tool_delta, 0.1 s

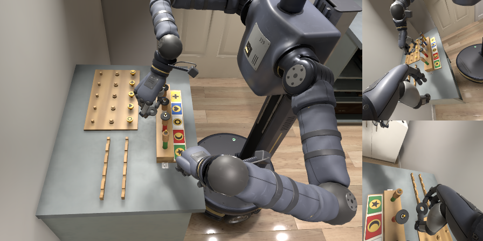R -43 683 588, 0 100 1, -59 1 -81, 16, tips 17 24 107, 17 66 108, 6 44 64, -10 42 58, -21 41 52. L 90 625 331, 0 100 0, 41 0 -91, 31, tips 15 -24 124, 24 -70 125, 6 -70 125, -10 -40 66, -21 -39 60. Base. Camera 829, 6 77 63, 100 -8 0

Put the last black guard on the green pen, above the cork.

R547513500499500500485t499502498i500496498m500500500r500500500l501499501 L500500500500500500499t501500500i500500500m500500500r500500499l501499499 B500500500
